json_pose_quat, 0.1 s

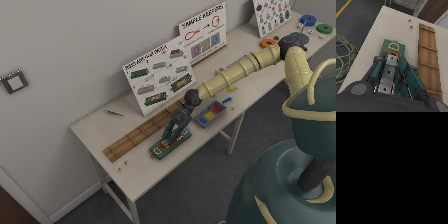R 624 -65 863, 2 65 -76, 100 -3 1, 29. Camera 69 470 1943, 48 -45 -75, -69 -73 0
{"arm": {"position": [0.624, -0.065, 0.863], "rotation": [0.238, -0.672, -0.656, -0.250], "gripper": 0.029}}

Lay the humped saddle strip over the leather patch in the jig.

{"arm": {"position": [0.625, -0.066, 0.860], "rotation": [0.238, -0.671, -0.656, -0.251], "gripper": 0.020}}
